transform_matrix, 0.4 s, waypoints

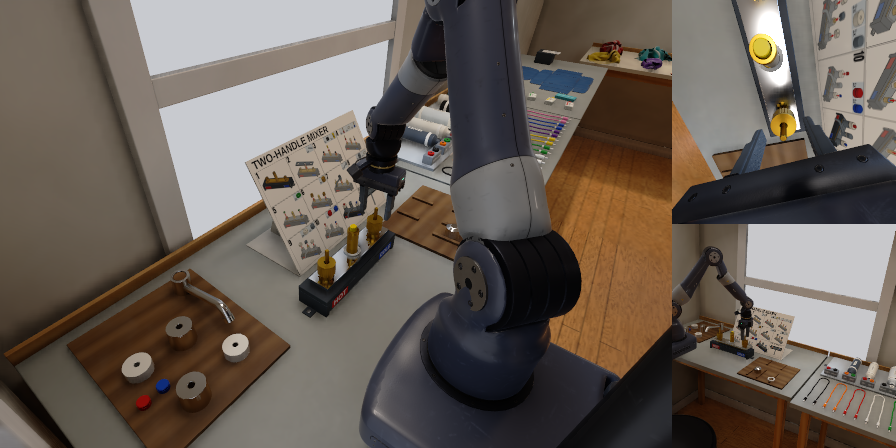R 398 -275 135, 0 0 -100, 100 8 0, 55. Base. Camera 56 388 655, 45 -65 -61, -81 -59 3
matrix: -0.084 0.996 -0.002 0.398 0.996 0.084 0.004 -0.275 0.004 -0.002 -1.000 0.135; gripper: 0.055
base: 0.000 0.000 0.000

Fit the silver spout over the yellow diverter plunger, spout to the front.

matrix: -0.315 0.949 -0.003 0.431 0.949 0.315 0.002 -0.201 0.003 -0.002 -1.000 0.175
